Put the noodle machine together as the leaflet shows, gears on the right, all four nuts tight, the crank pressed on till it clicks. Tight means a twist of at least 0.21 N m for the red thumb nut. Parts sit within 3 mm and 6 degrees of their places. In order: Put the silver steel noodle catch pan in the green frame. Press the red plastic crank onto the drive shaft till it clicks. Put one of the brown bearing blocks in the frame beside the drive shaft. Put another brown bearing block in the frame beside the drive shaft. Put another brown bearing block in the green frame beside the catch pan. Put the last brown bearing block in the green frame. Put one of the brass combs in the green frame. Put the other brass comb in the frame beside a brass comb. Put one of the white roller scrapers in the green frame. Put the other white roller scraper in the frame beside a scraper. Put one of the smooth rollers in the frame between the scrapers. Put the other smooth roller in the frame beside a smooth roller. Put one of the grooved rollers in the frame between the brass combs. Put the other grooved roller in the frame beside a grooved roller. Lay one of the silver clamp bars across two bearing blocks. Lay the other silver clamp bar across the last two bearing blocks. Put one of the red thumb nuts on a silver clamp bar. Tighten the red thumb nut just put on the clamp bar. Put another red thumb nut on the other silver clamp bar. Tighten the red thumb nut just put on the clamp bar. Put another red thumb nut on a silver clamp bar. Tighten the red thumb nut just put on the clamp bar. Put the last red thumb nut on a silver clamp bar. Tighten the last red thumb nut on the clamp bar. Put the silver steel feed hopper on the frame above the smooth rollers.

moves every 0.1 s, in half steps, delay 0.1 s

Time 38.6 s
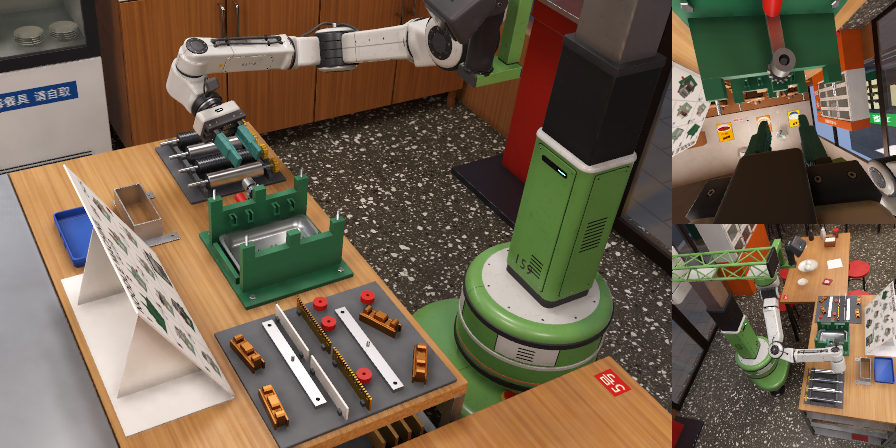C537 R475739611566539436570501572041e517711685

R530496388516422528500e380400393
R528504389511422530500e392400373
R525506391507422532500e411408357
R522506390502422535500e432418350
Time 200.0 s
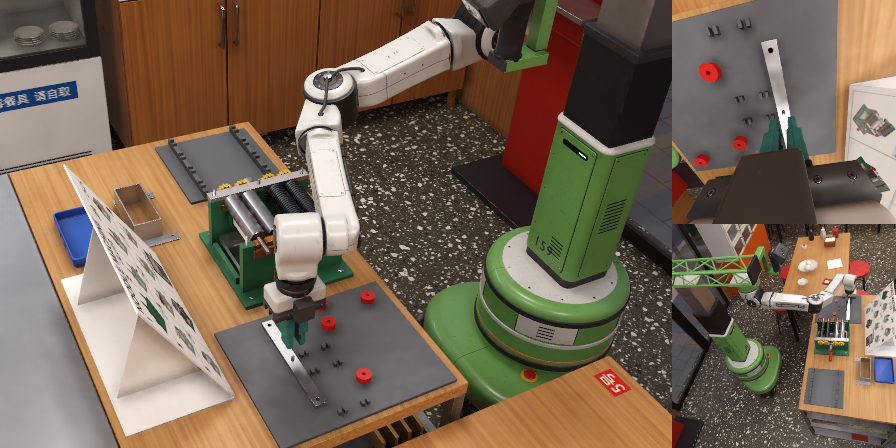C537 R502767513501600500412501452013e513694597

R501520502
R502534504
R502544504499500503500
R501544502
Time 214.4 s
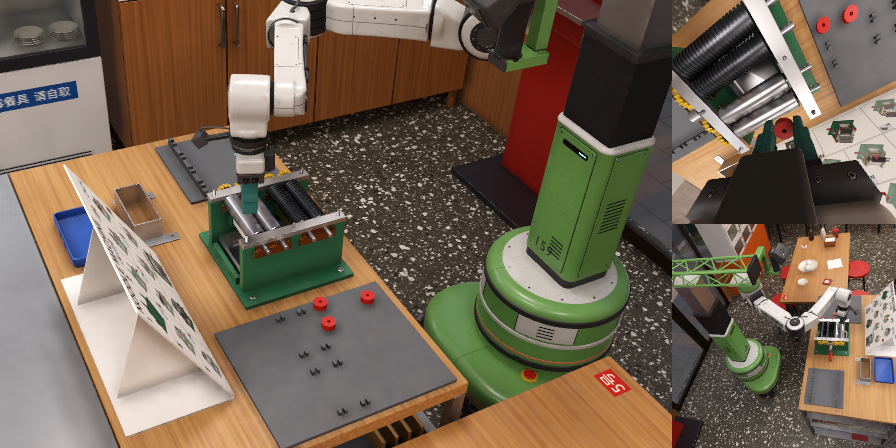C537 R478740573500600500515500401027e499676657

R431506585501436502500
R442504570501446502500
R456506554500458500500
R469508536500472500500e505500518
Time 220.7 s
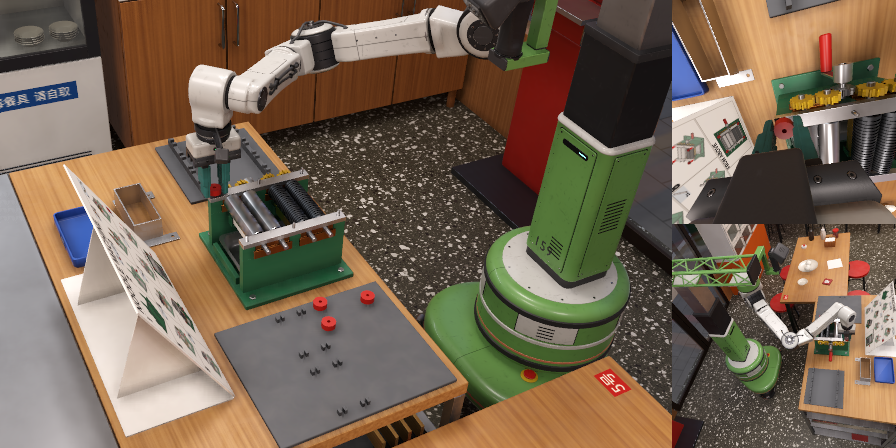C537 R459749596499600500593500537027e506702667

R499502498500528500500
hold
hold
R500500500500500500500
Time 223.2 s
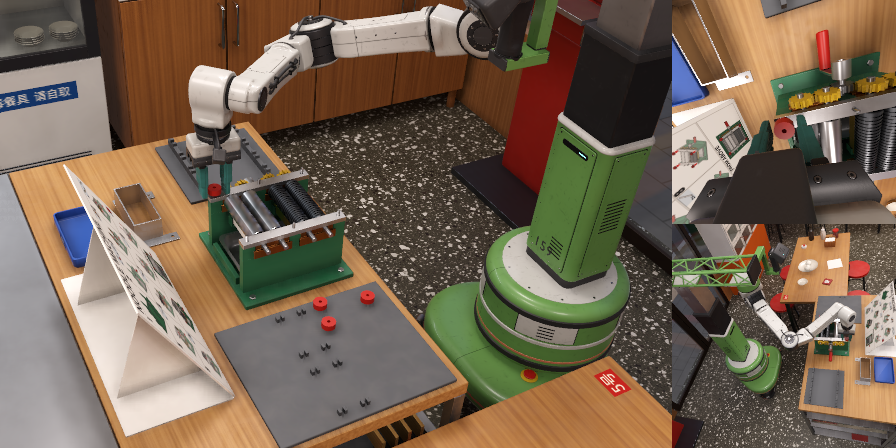C537 R459749596499600500586500551036e505699668

R503498501500382500500
R502500499500382500500e496478506
R501500502500380500500
R501498502501380502500
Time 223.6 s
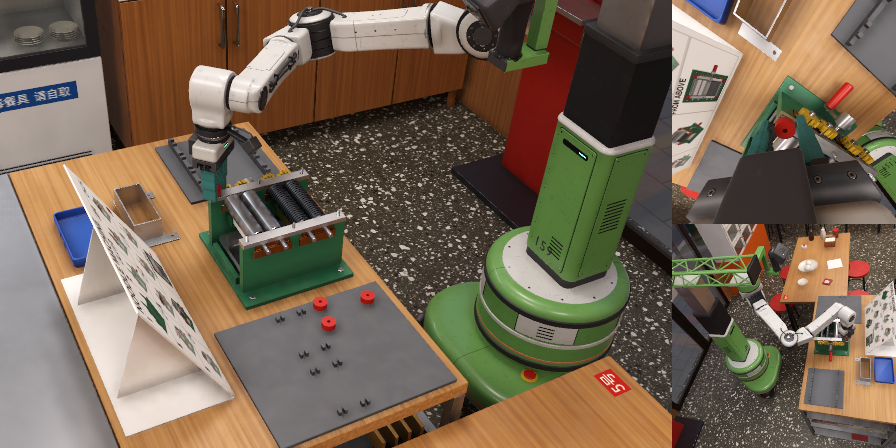C537 R459749595500600500517500599036e504694669

R501500502501382502500e497482504
R500498500500382500500
R498498501502382499500e496476502
R501500502502380499500
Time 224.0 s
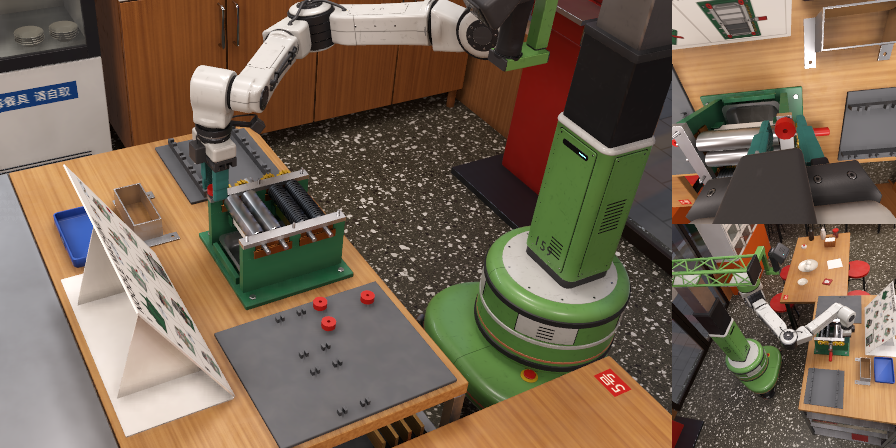C537 R459749596499600499436500577036e503690670

R500498500501380502500
R500498500500382500500
R500500500500382500500
R500500500500380500500
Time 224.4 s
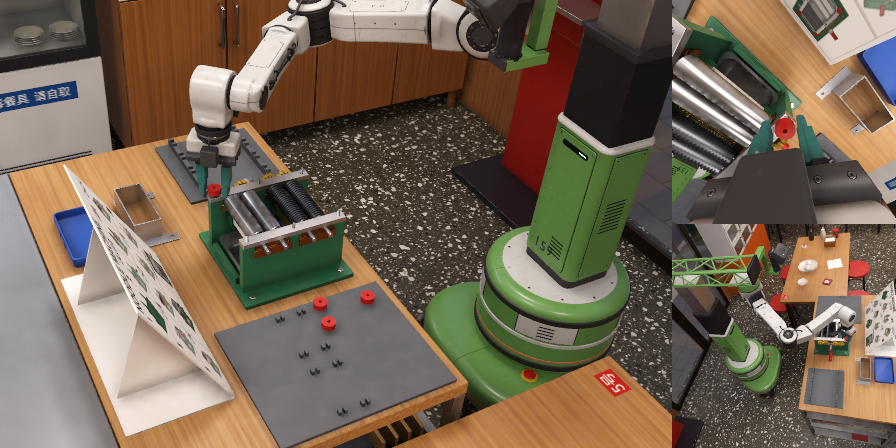C537 R459749596500600500400500501036e503687670

R501500502501380502500e498486501
R498498501501382502500
R498498501500382500500
R500500500500380500500e497486499
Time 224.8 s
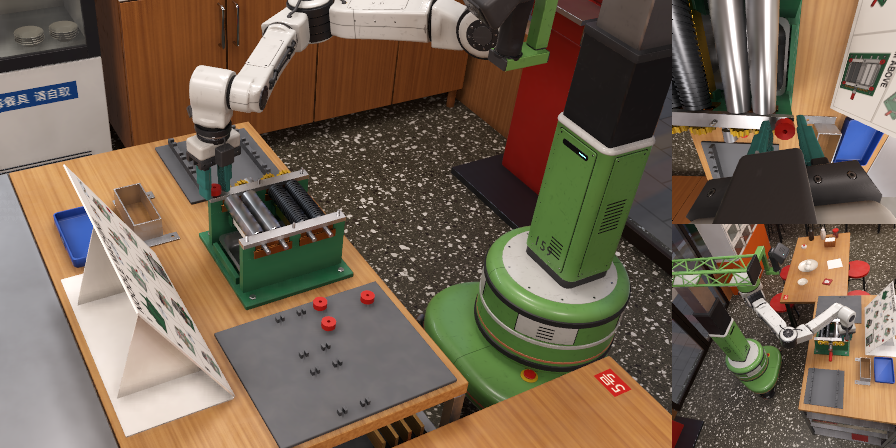C537 R459749596499600500434499425036e502685670

R500500500501380502500
R500498500501382502500
R499498498500382500500e499490498
R501498497500380500500
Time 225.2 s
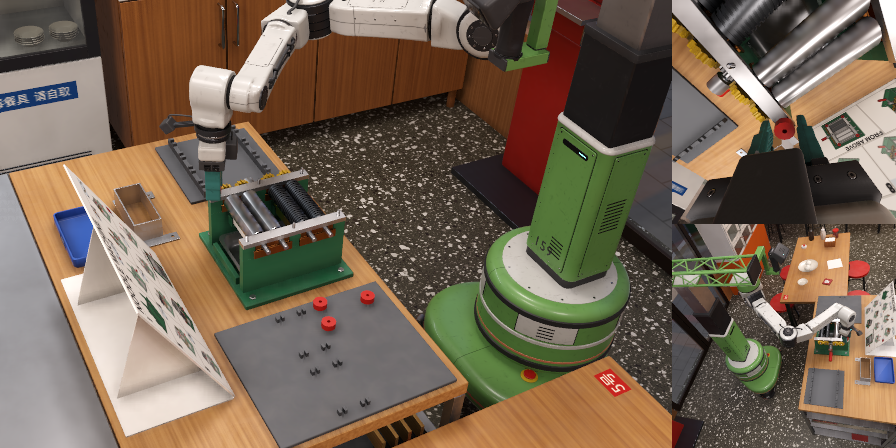C537 R458749596499600500515500401036e502683670

R502500499500380500500e497484499
R502502499500412500500
R500498500500458500500
R500496500
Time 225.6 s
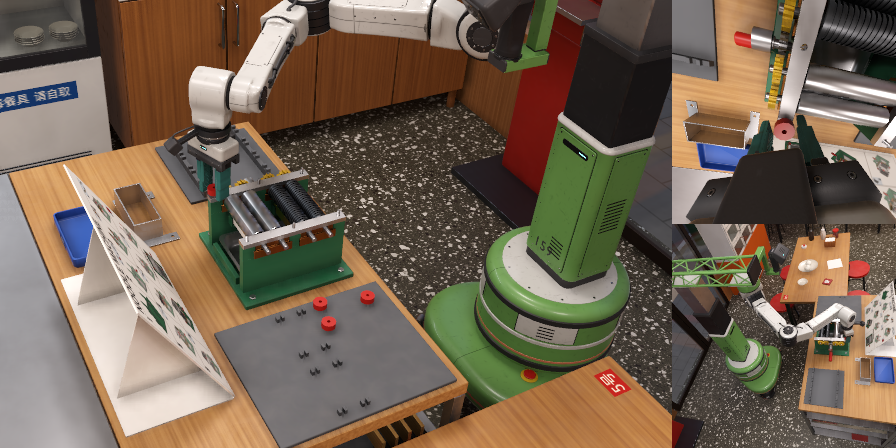C537 R458749596500600500581500441036e502681670

hold
hold
R500500500500500500483
hold
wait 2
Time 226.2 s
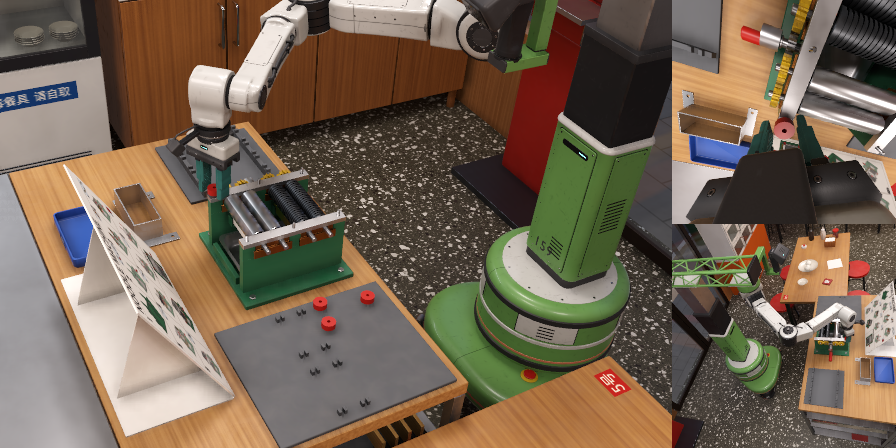C537 R458749596500600500584500445036e502680670

hold
hold
R500500500500512500500
R500500500500554500500
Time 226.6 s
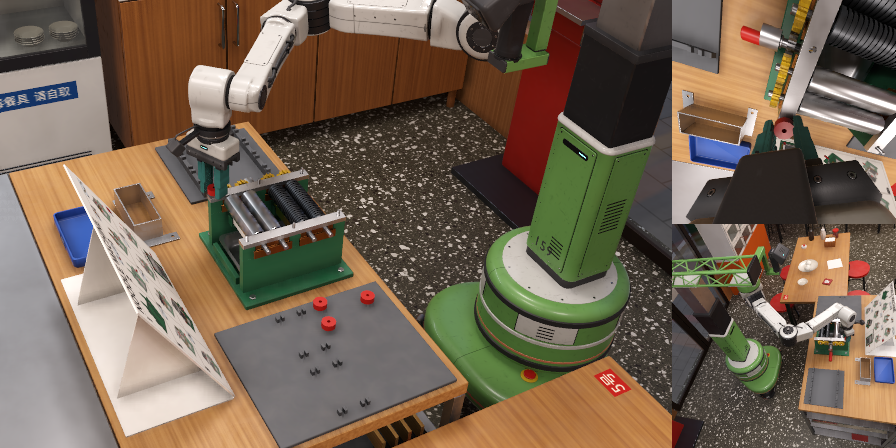C537 R458749596500600500584500445027e502680670

R501500502500594500500
R501500502500614500500e501504502
R501500502500618500500
R501500502500620500500
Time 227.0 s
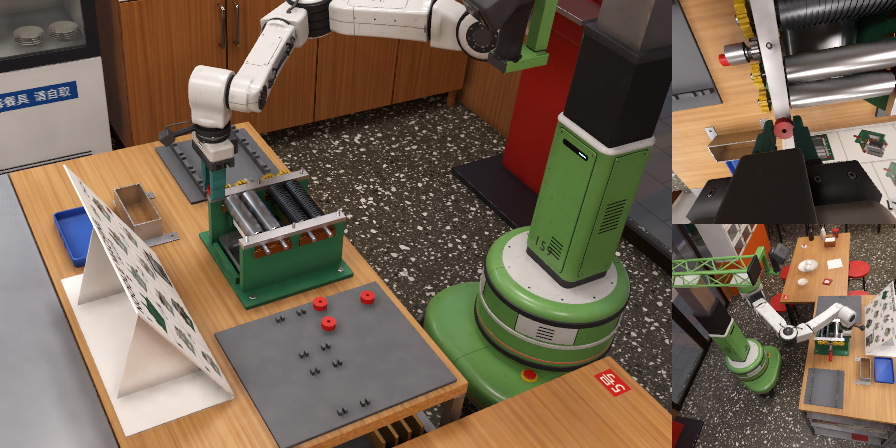C537 R458749596499600500541500409027e502682670

R503500501500620500500e503514501
R503500501498620501500
R503500501497620499500e502508504
R503500501497618499500
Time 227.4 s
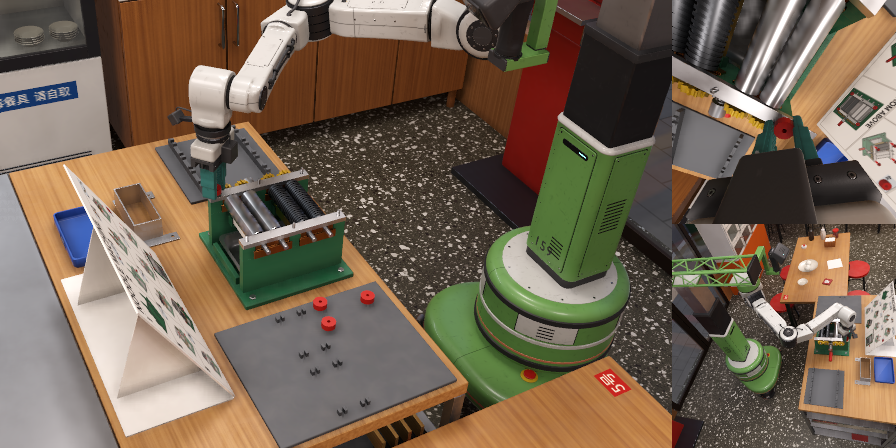C537 R458749596499600500456500410027e502685670

R503500501499618498500
R502500499499620498500
R502500499499620498500e502512499
R502500499500618500500
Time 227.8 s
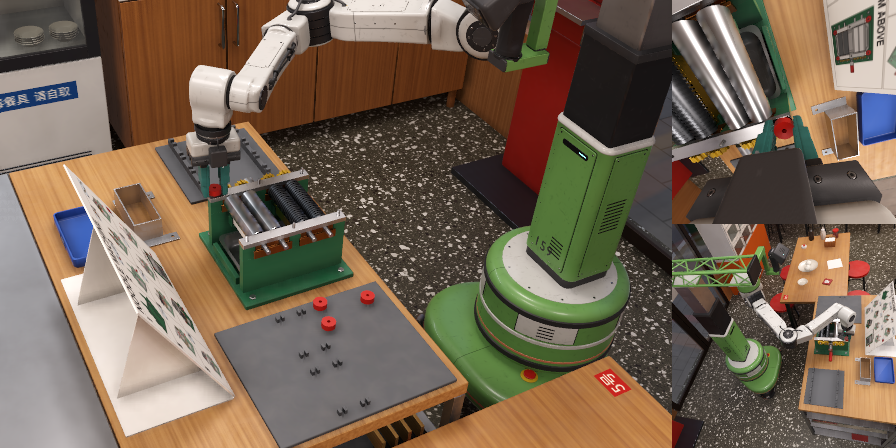C537 R458749596499600500403499475027e503688670

R502500499500618500500
R502500499499620498500e504518498
R501500497497620499500
R501500497498620501500
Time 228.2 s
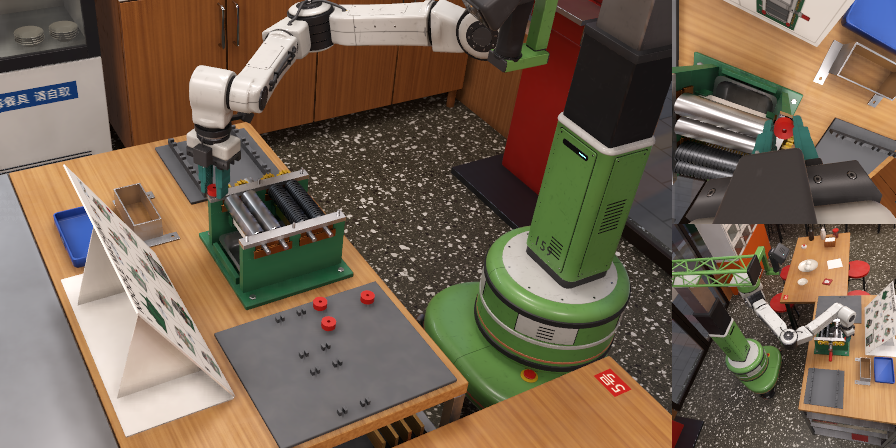C537 R459749596499600500418499557027e503691670

R501500497498620501500e503518496
R501500497497618499500
R499500498497618499500
R499500498498620501500e506526495
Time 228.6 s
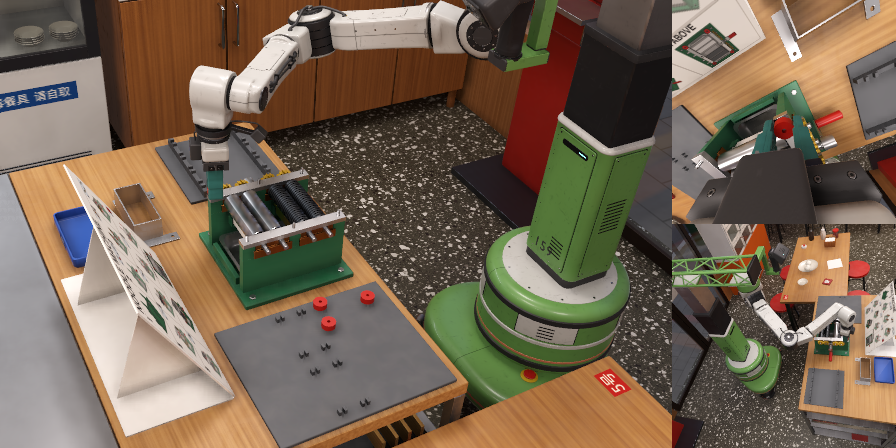C537 R459749596499600500490500600027e504695669

R499500498498620501500
R499500498498618501500e506524495
R499500498498618501500
R500500500498620501500e507528492
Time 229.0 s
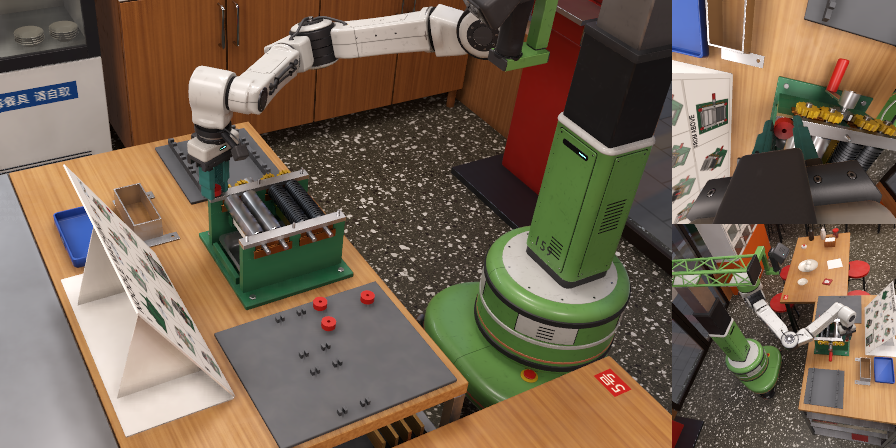C537 R459749596499600500570500572027e505700668

R500500500498610501500
R500500500498566501500
R500500500498524501500
hold
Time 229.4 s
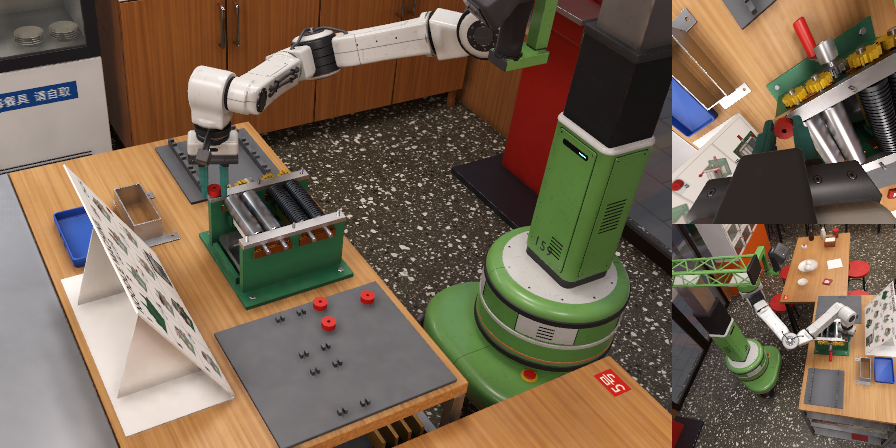C537 R459749596500600500600500509027e506705666

R500500500500500500500
hold
R500500500500500500515
R500500500500500500509
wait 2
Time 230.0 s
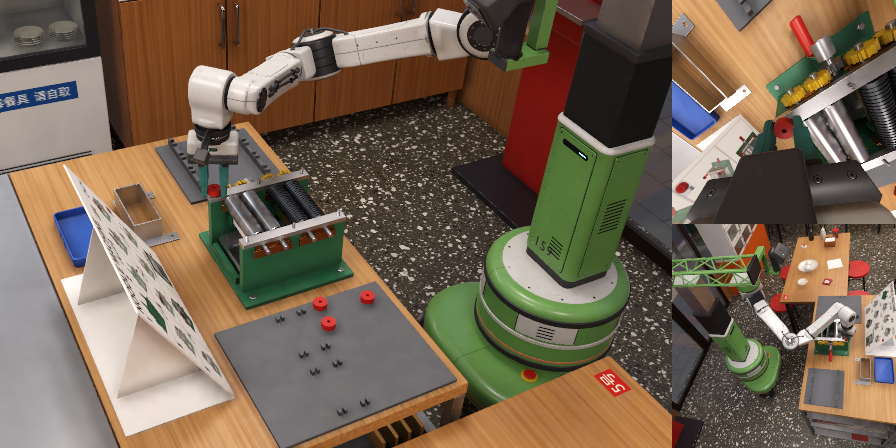C537 R459749596499600500600501507028e506706666

hold
R500498500500470500500e496486506
R500498500500424500500
R501498502501392502500e492472511
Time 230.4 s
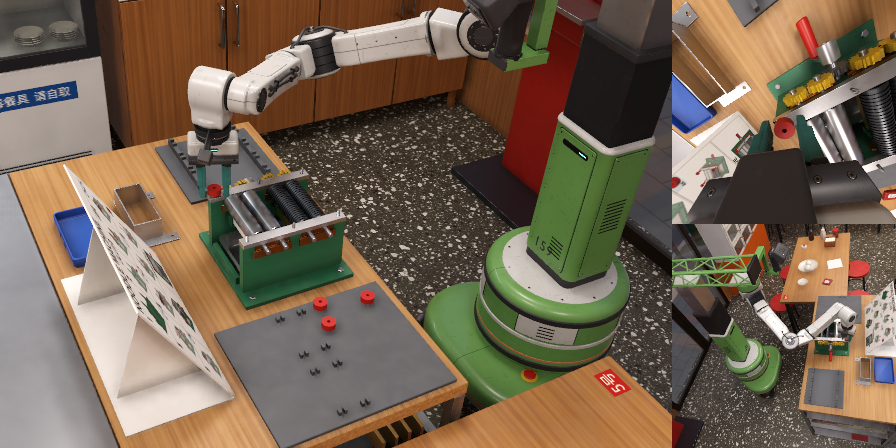C537 R458749596499600500598501522036e506705666

R502500499500382500500
R503500501500380500500e493472508
R502498499500380500500
R501498502501382502500e495474507
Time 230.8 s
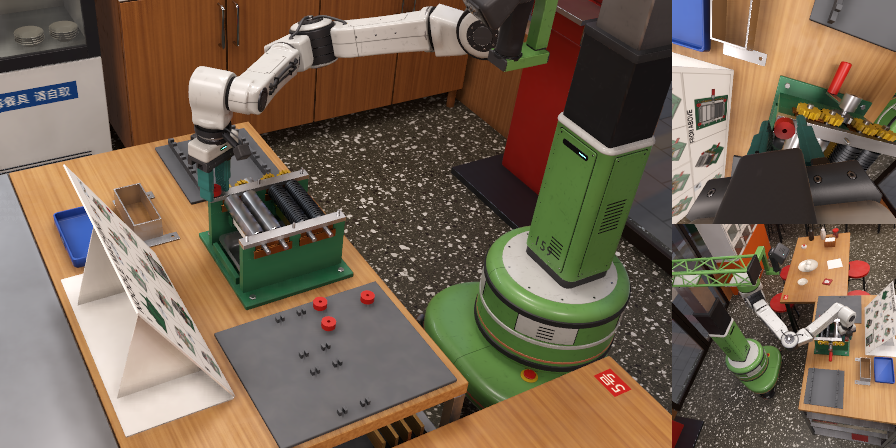C537 R459749596499600500548501588036e505699668

R501500502502382499500
R500498500500382500500e496478505
R500498500500380500500
R501498502501380502500e496478505
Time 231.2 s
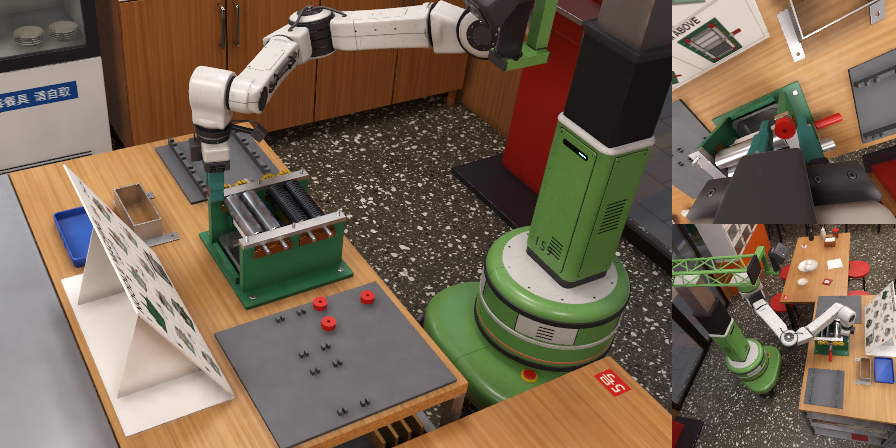C537 R459749596500600500464500593036e504694669

R501500502501382502500
R501500502500382500500e495476503
R498498501502382499500
R498498501500382500500
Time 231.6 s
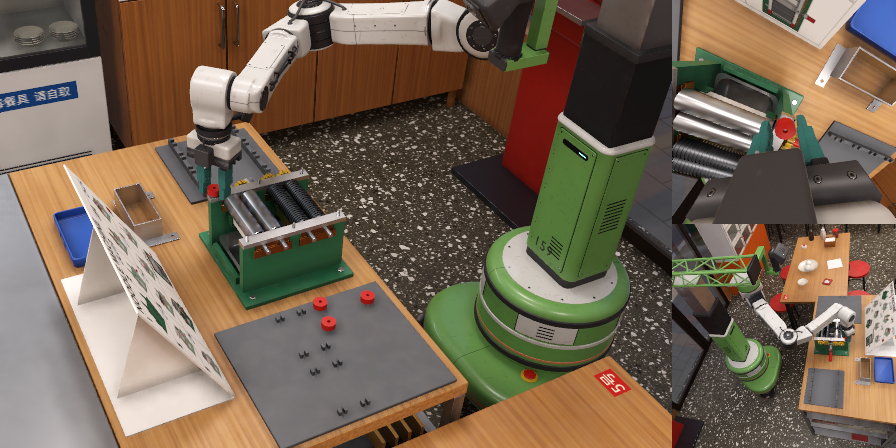C537 R459749596499600500406499533036e503690670

R500498500500380500500e498484501
R501500502501380502500
R500500500501382502500
R500500500500382500500e497486499
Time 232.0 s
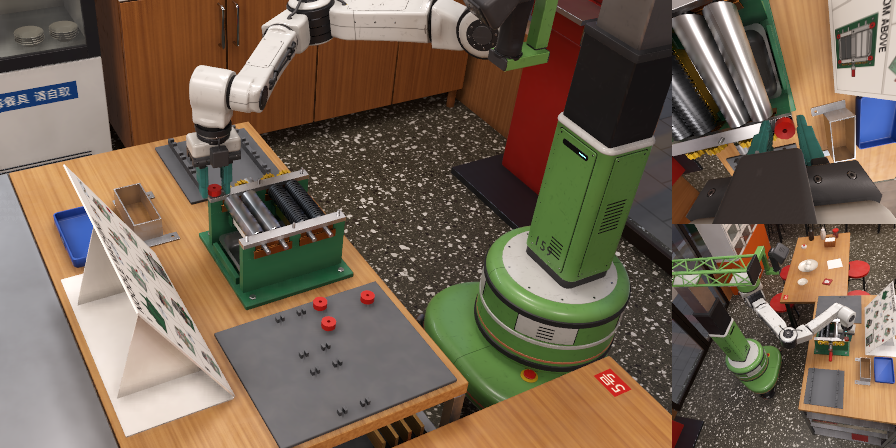C537 R459749596499600500409499459036e503687670

R500498500500380500500
R500498500501380502500e497484499
R500500500501382502500
R499498498500382500500e497484499
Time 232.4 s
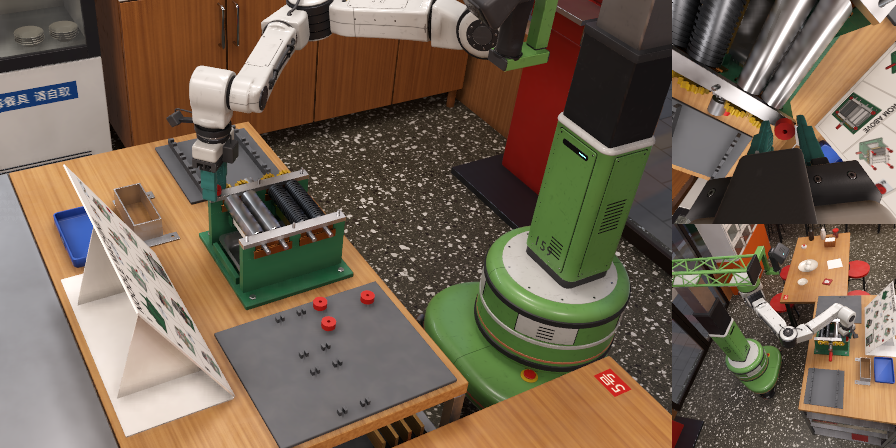C537 R459749596499600500472500404036e502684670

R499500498500382500500
R500498500500380500500
R500498500501380502500e500490500
R500498500501412502500
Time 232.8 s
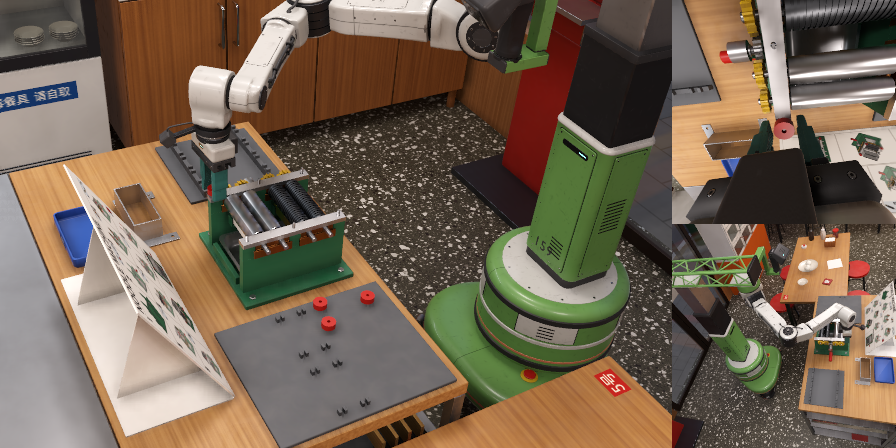C537 R458749596500600500563500423036e502682670

R500500500500458500500
hold
hold
R502498499500500500483
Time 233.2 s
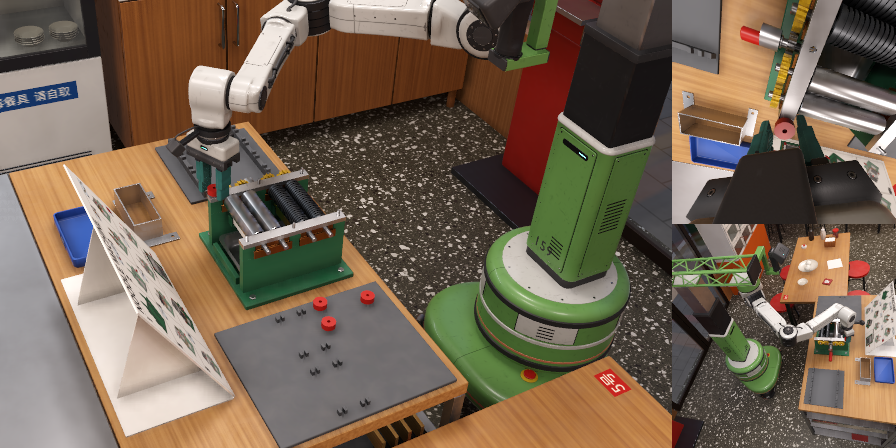C537 R458749596499600500583500444036e502681670

hold
hold
hold
hold
hold
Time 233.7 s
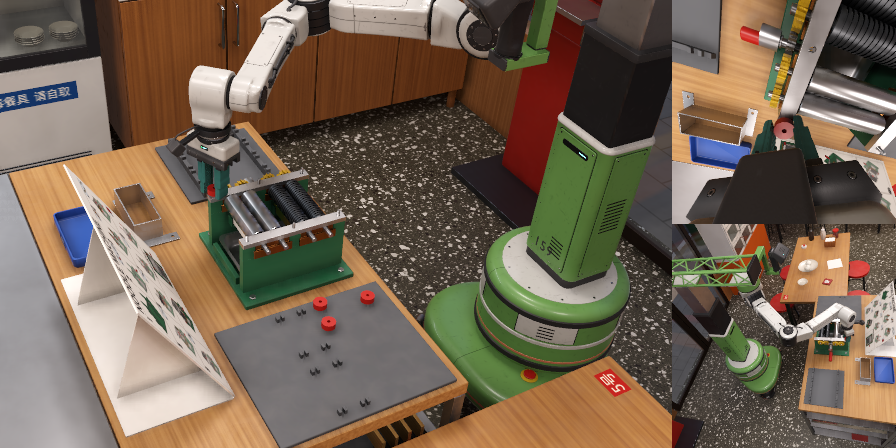C537 R458749596499600500583500444027e502681670

hold
R500500500500530500500
R500500500500578500500e500500500
R500500500500608500500
R501500502500618500500
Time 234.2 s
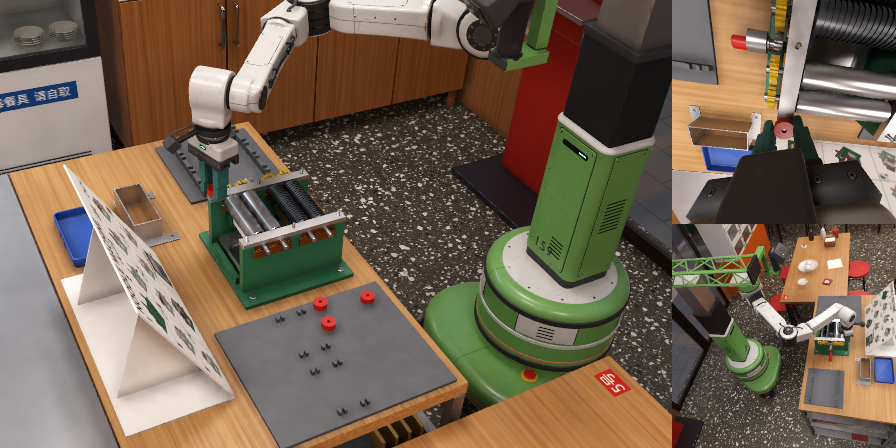C537 R458749596499600500566500425027e502681670

R501500502499620498500e501510502
R501500502499618498500
R503500501500618500500
R503500501498620501500e504516503
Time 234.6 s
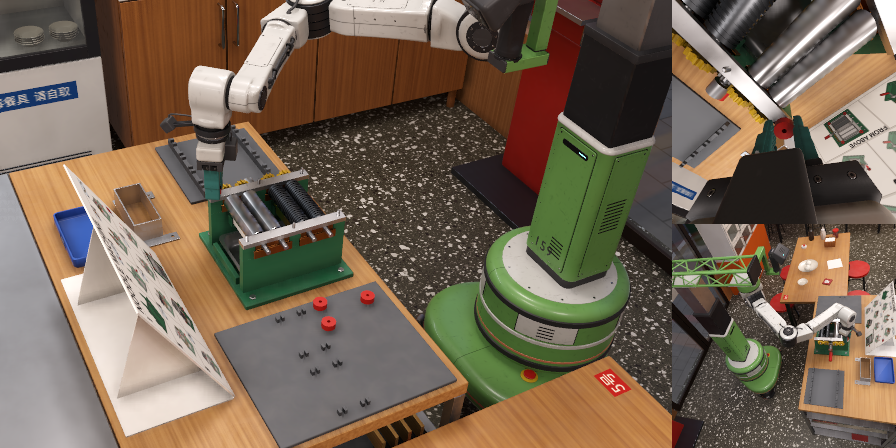C537 R458749596500600500498500400027e502683670

R503500501498620501500
R503500501499618498500e503512501
R502500499499618498500
R502500499499620498500e503514501
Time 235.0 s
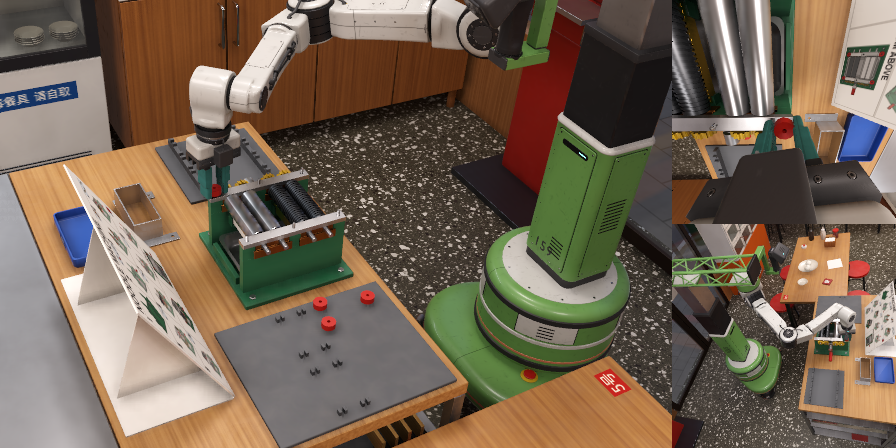C537 R458749596499600500416499445027e502686670

R502500499497620499500
R502500499498620501500e503514501
R502500499500618500500
R502500499499618498500
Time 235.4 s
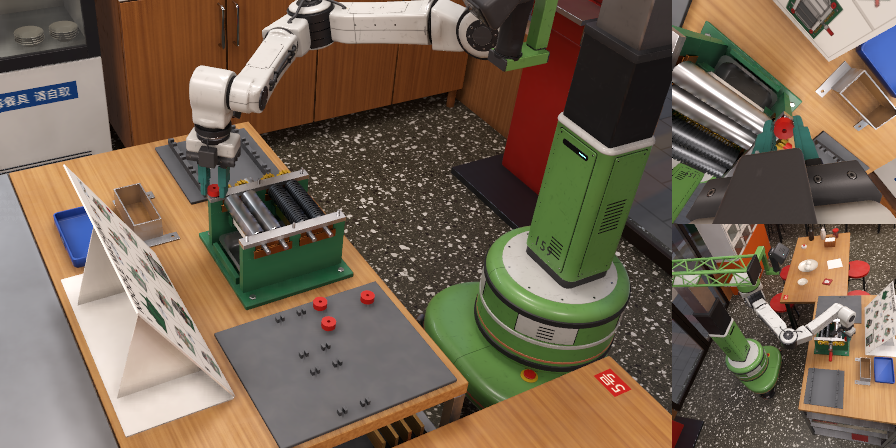C537 R459749596499600500404499529027e503689670

R502500499499618498500e504518498
R502500499497620499500
R501500497497620499500e503518496
R501500497497620499500
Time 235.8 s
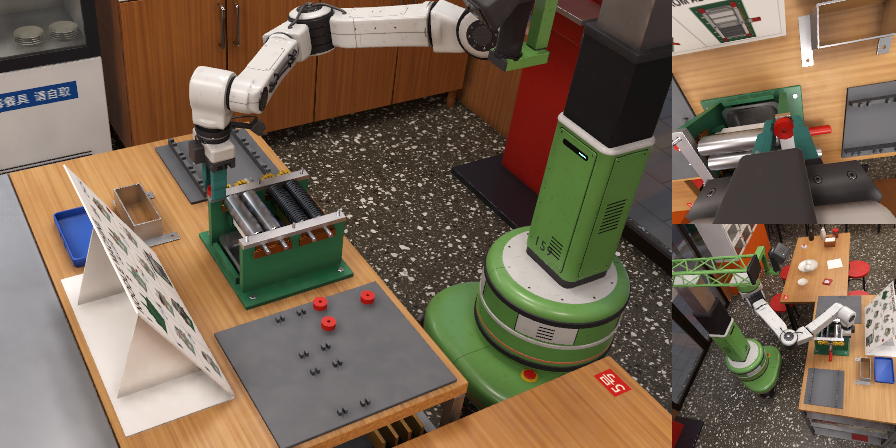C537 R459749596499600500450499586027e504693670

R501500497499618498500
R499500498498618501500e504522495
R499500498498620501500
R499500498498620501500
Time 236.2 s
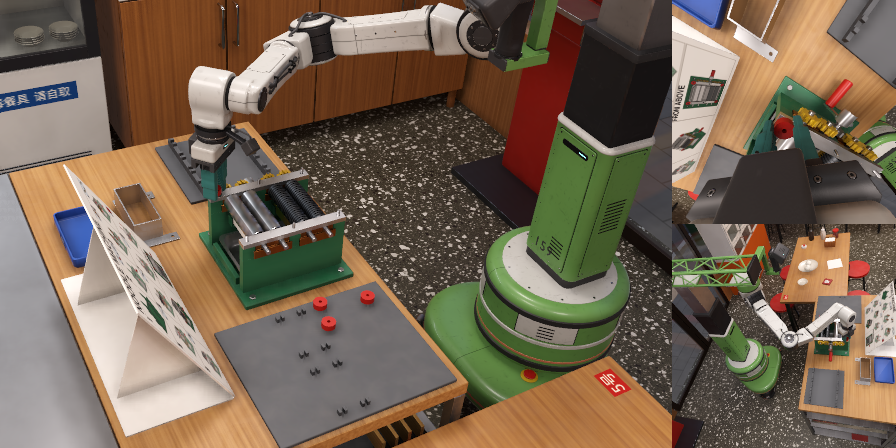C537 R459749596500600500543500590027e504698668

R499500498498618501500e507526492
R500500500498618501500
R500500500498590501500e504518495
R500500500498544501500
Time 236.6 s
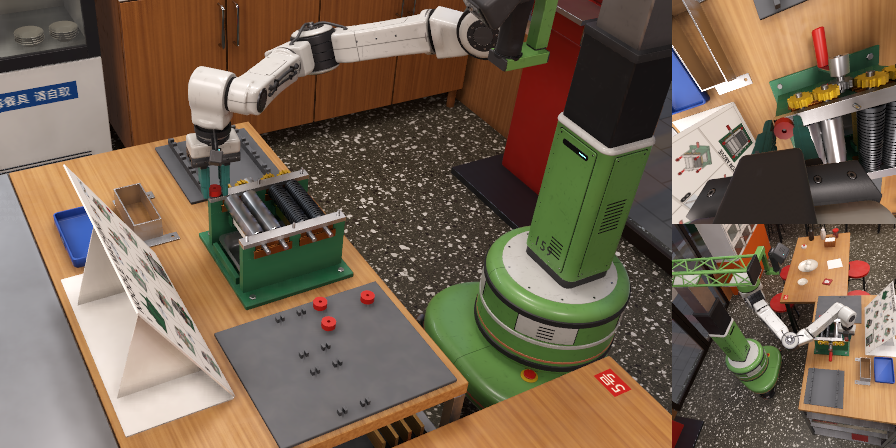C537 R459749596500600500597500526027e506703666

hold
hold
R500500500500500500515
R500500500500500500509
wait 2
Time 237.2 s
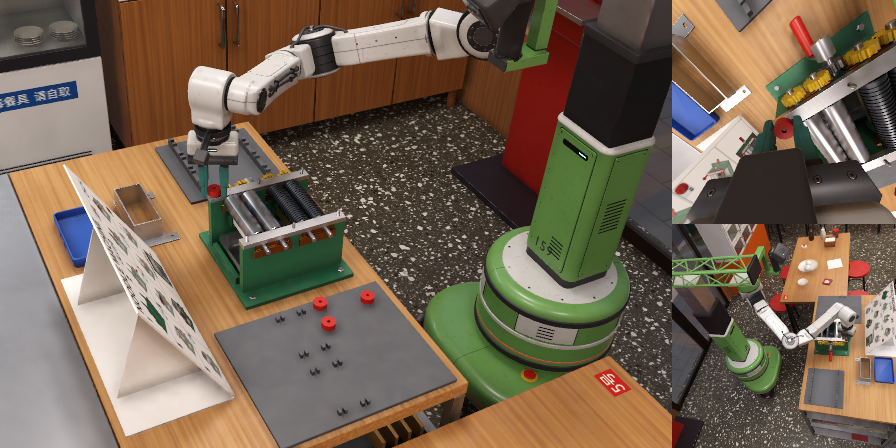C537 R459749596500600500600500507027e506704666

hold
hold
hold
R500498500500470500500
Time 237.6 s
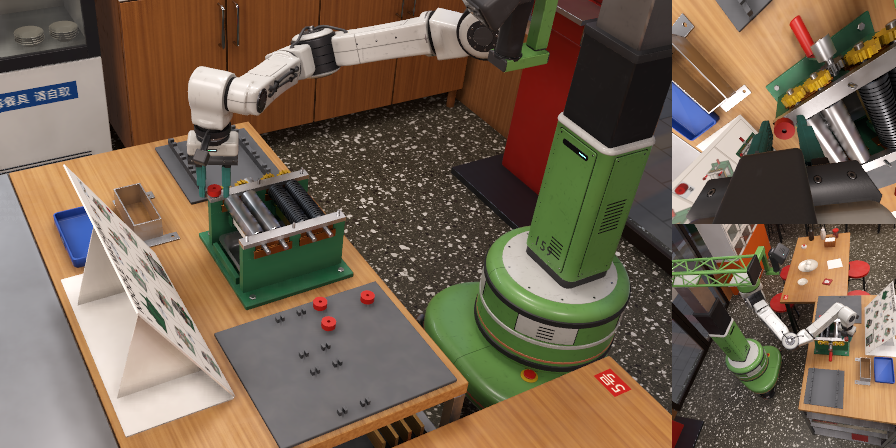C537 R459750596500600500600500507036e506704666

R500498500500426500500
R500498500500398500500e494472510
R502500499500390500500
R503500501500388500500
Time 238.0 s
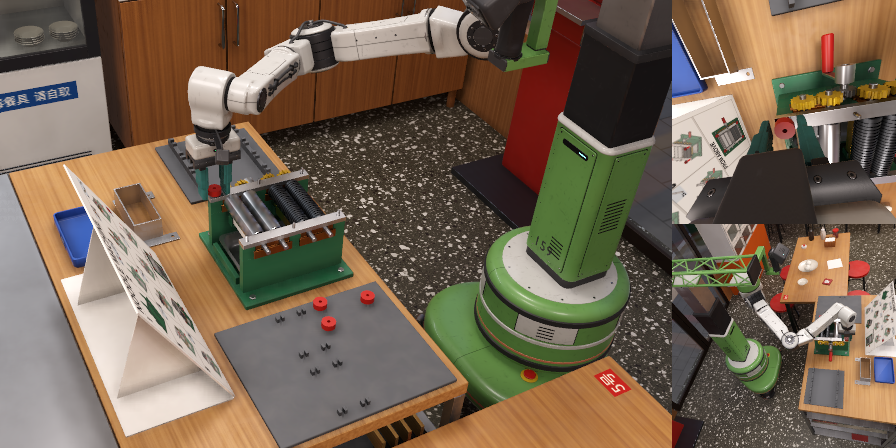C537 R458749596500600500582500557036e505702667

R503500501500388500500e495478507
R500498500500388500500
R500498500500388500500e494472505
R500498500500388500500
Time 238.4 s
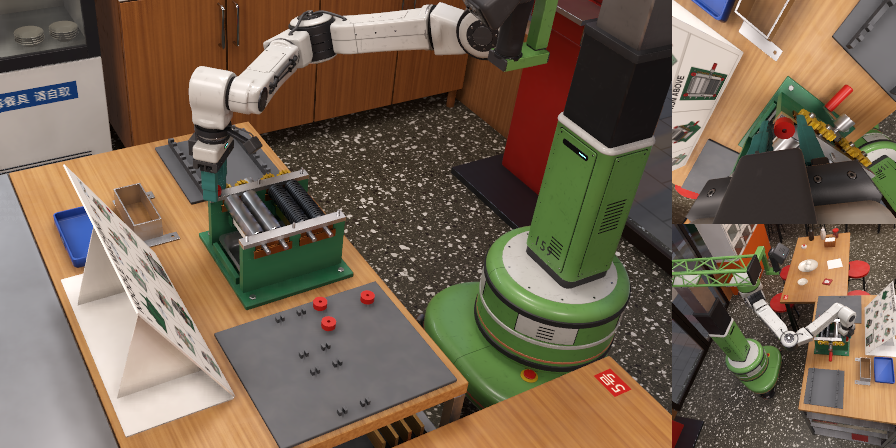C537 R459749596500600500525500597036e504697669

R501498502501386502500
R500500500501386502500e497482504
R501500502500388500500
R501498502500388500500e497482504
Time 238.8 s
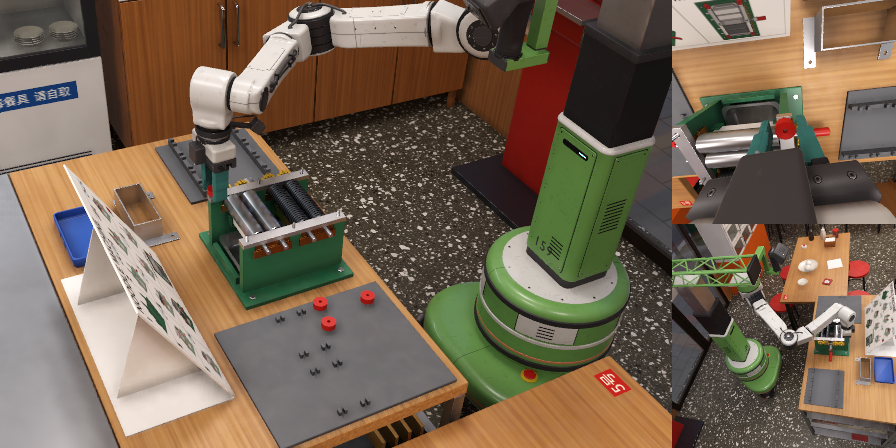C537 R459749596499600500437499578036e503693670

R500498500500388500500
R498498501501388502500e496480500
R500500500500388500500
R501500502500388500500e496480502
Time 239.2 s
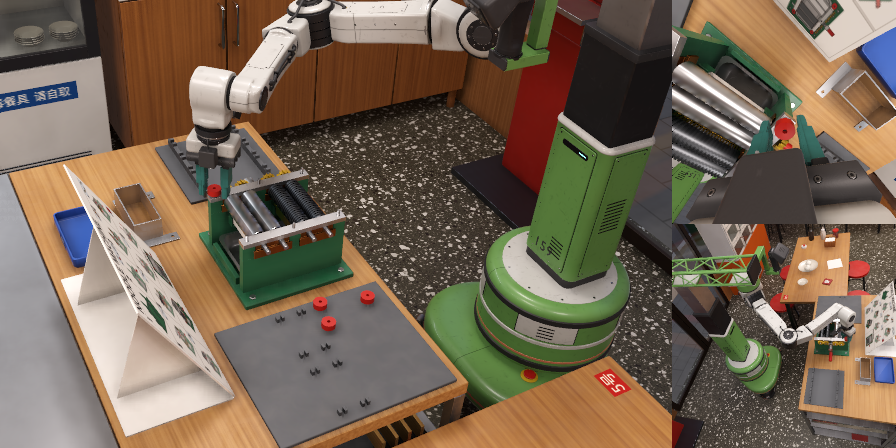C537 R459749596499600500400499508036e503689670

R501500502501388502500
R500498500501416502500
R500498500500460500500
hold
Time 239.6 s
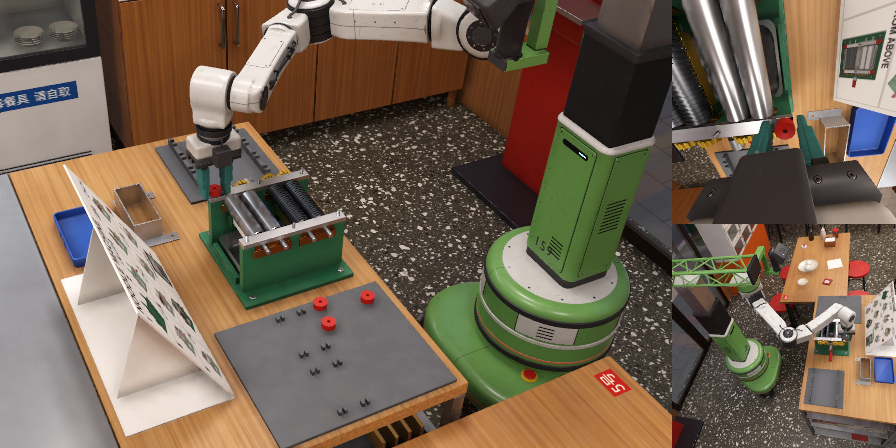C537 R459749596499600500417499444036e502686671

hold
R500498500500500500464
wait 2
R500500500
hold
